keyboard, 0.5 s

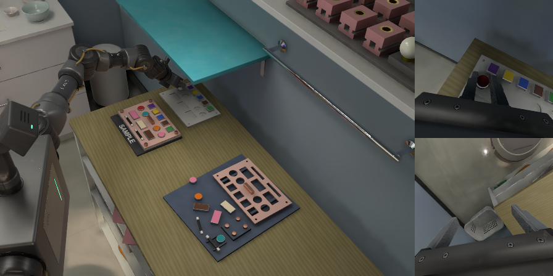R -55 1032 348, 0 100 0, -14 0 99, 110. L -114 1241 1623, 46 75 47, 72 0 -69, 25. Base. Camera 1289, 0 69 72, 100 0 0

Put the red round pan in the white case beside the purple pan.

L> d1 f16 s1 x6
